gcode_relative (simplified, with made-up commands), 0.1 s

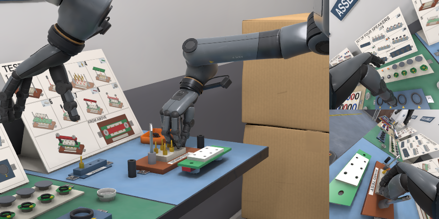R 440 -480 48, 2 3 -100, 56 83 4, 3, tips 17 36 123, 24 55 124, 6 57 124, -13 40 60. L 605 -30 216, 0 0 -100, -100 1 0, 96, tips 17 13 122, 29 -106 123, 6 -107 125, -18 -107 121. Camera 181 862 419, 21 -96 -20, -98 -21 -3

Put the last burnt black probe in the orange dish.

T1 G91 G1 X0.2 Y-0.2 Z12.2 A0.0 B0.0 C0.0 S0.0
